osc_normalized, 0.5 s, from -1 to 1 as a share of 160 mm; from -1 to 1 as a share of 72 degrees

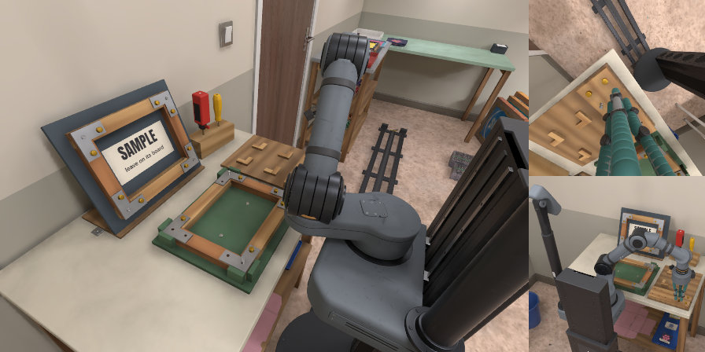R 287 -354 52, 0 0 -100, -99 -10 0, 21. Base. Camera 124 487 582, 32 -72 -62, -89 -46 7

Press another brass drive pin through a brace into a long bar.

[0.008, -0.005, -0.100, -0.006, 0.000, -0.001, 1.00, 0.000, 0.000, 0.000]
